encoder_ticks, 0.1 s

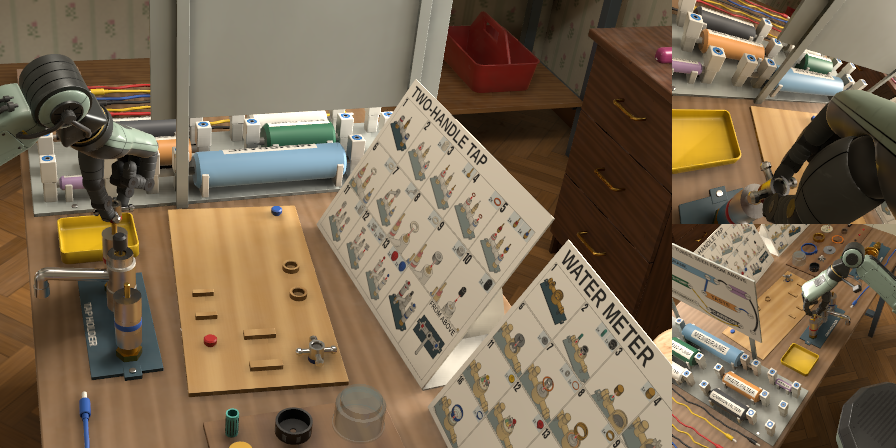R joints -17 -3 124 23 -92 -35, 441 211 159, 0 0 -100, 52 86 0, 5, tips 20 39 148, 21 73 149, 9 54 76, -13 52 67. Torso joints 757. Base. Camera 620 -978 929, 10 83 -55, 99 -6 9
1853,2015,3464,2315,1001,1654,5,20,39,148,21,73,149,9,54,76,-13,52,67,757,0,0,2048

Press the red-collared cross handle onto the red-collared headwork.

1855,2012,3459,2316,1009,1649,0,25,72,135,27,42,136,8,54,76,-13,52,67,757,0,0,2048
